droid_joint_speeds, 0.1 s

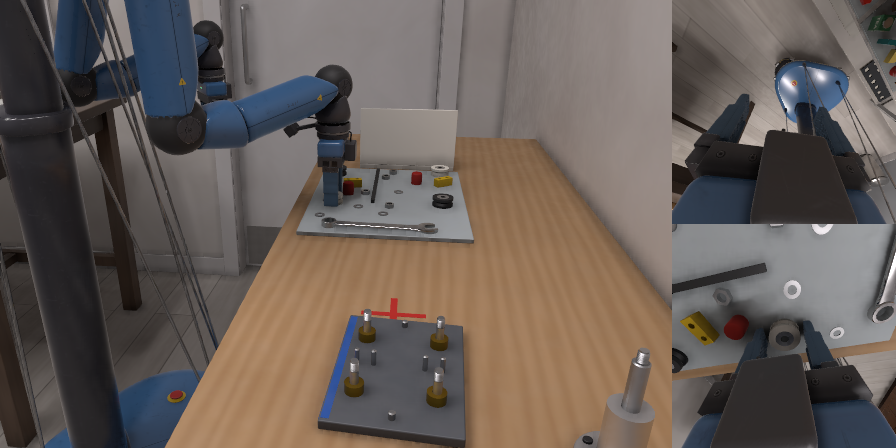R joints -10 -5 108 0 -102 45, 397 -158 25, 0 0 -100, -57 -82 0, 53. L joints 10 -24 134 0 -111 -10, 276 250 87, 0 0 -100, 0 -100 0, 94. Torso joints 777. Base. Camera -118 -1153 427, 43 82 -38, 89 -47 0

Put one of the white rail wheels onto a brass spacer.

[0.00, -0.01, 0.00, 0.00, 0.01, 0.00, 0.84, 0.00, 0.00, 0.00, 0.00, 0.00, 0.00, 0.00, 0.000, 0.000, 0.000, 0.00]
